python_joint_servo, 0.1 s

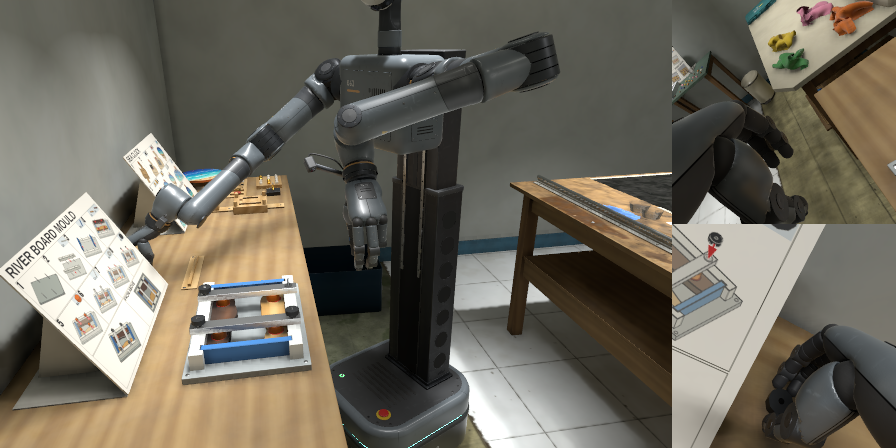R joints 48 20 -54 46 17 -50 83, 750 -183 18, 9 13 -99, 85 -52 1, 27, tips 17 24 124, 25 67 125, 6 69 125, -13 40 66. L joints 60 102 -71 117 -119 81 -74, 462 416 218, 0 0 -100, -37 -93 0, 41, tips 17 -18 123, 26 -75 124, 6 -75 124, -13 -40 66. Torso joints 724. Base. Camera 941 1059 590, -52 -78 -36, -83 56 -2
right.servo_j([0.837, 0.353, -0.936, 0.797, 0.292, -0.876, 1.449])
right.gripper.move(0.027)
right.move_thumb(0.017, 0.024, 0.124)
right.move_index(0.025, 0.067, 0.125)
right.move_middle(0.006, 0.069, 0.125)
right.move_ring(-0.013, 0.040, 0.066)
left.servo_j([1.047, 1.776, -1.233, 2.045, -2.084, 1.408, -1.286])
left.gripper.move(0.041)
left.move_thumb(0.017, -0.018, 0.123)
left.move_index(0.026, -0.075, 0.124)
left.move_middle(0.006, -0.075, 0.124)
left.move_ring(-0.013, -0.040, 0.066)
torso.move(0.724)
base.move(0.000, 0.000, 0.000)

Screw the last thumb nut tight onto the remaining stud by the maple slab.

right.servo_j([0.837, 0.353, -0.936, 0.796, 0.292, -0.875, 1.449])
right.gripper.move(0.018)
right.move_thumb(0.017, 0.029, 0.124)
right.move_index(0.024, 0.061, 0.125)
right.move_middle(0.006, 0.064, 0.125)
left.move_index(0.026, -0.076, 0.124)
left.move_middle(0.006, -0.076, 0.124)
left.move_ring(-0.013, -0.040, 0.067)
